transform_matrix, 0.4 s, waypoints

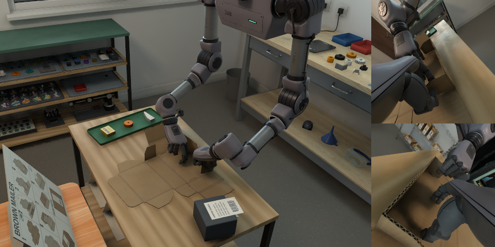R 335 -41 798, 16 1 -99, 6 100 2, 71, tips 15 3 124, 24 89 126, 5 89 125, -11 41 65, -27 37 58. L 305 99 810, 0 -7 -100, -6 100 -7, 0, tips 15 -36 109, 21 -49 109, 5 -45 63, -12 -43 55, -28 -40 51. Base. Camera 1105 878 1742, -56 -63 -54, -77 64 4
right matrix: -0.985 0.057 0.163 0.335 0.060 0.998 0.014 -0.041 -0.162 0.024 -0.987 0.798; gripper: 0.071; thumb: 0.015 0.003 0.124; index: 0.024 0.089 0.126; middle: 0.005 0.089 0.125; ring: -0.011 0.041 0.065; little: -0.027 0.037 0.058
left matrix: -0.998 -0.062 0.002 0.305 -0.062 0.996 -0.069 0.099 0.002 -0.069 -0.998 0.810; gripper: 0.000; thumb: 0.015 -0.036 0.109; index: 0.021 -0.049 0.109; middle: 0.005 -0.045 0.063; ring: -0.012 -0.043 0.055; little: -0.028 -0.040 0.051
base: 0.000 0.000 0.000

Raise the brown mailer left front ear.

right matrix: -0.987 0.040 0.156 0.328 0.044 0.999 0.022 -0.042 -0.155 0.029 -0.987 0.783; gripper: 0.068; thumb: 0.015 0.006 0.125
left matrix: -0.998 -0.059 0.002 0.304 -0.059 0.996 -0.069 0.100 0.002 -0.069 -0.998 0.809; thumb: 0.015 -0.034 0.109; index: 0.021 -0.051 0.109; little: -0.027 -0.040 0.051
